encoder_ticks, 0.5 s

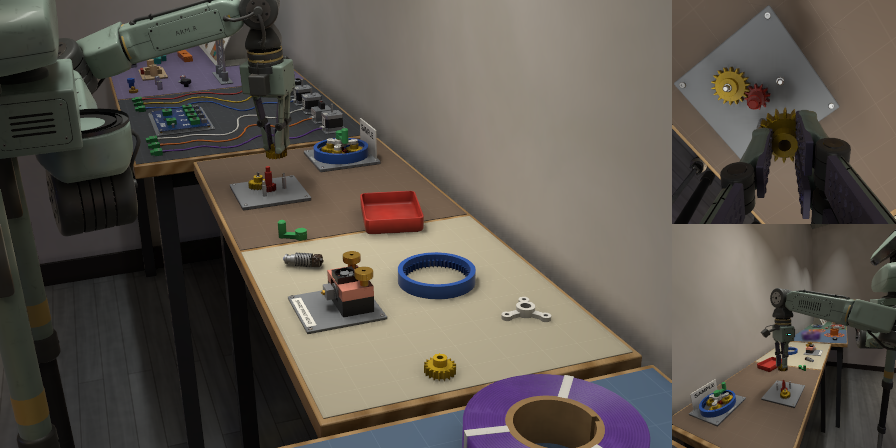R joints -99 104 69 111 -108 -101 111, 558 287 116, 5 4 -100, 80 -60 2, 16. Torso joints 607. Base. Camera 248 -1211 592, 25 89 -39, 96 -29 -4
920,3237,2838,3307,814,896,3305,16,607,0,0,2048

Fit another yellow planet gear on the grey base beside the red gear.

877,3239,2869,3332,790,910,3351,9,607,0,0,2048
